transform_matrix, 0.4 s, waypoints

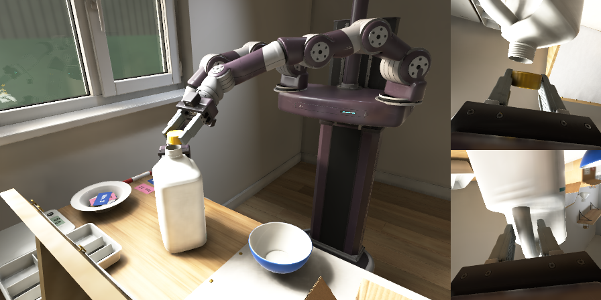R 640 -250 167, 72 68 -13, -69 73 1, 40. L 667 -179 301, 86 5 -51, -7 100 -3, 46. Camera 1093 349 532, -70 -61 -38, -64 76 -3
right matrix: -0.101 -0.686 0.720 0.640 -0.079 0.727 0.682 -0.250 -0.992 0.012 -0.128 0.167; gripper: 0.040
left matrix: -0.505 -0.073 0.860 0.667 -0.060 0.997 0.049 -0.179 -0.861 -0.027 -0.508 0.301; gripper: 0.046

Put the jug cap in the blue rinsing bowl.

right matrix: -0.102 -0.686 0.721 0.630 -0.079 0.728 0.681 -0.259 -0.992 0.012 -0.129 0.170
left matrix: -0.611 -0.002 0.792 0.635 -0.010 1.000 -0.005 -0.098 -0.792 -0.011 -0.611 0.300; gripper: 0.036
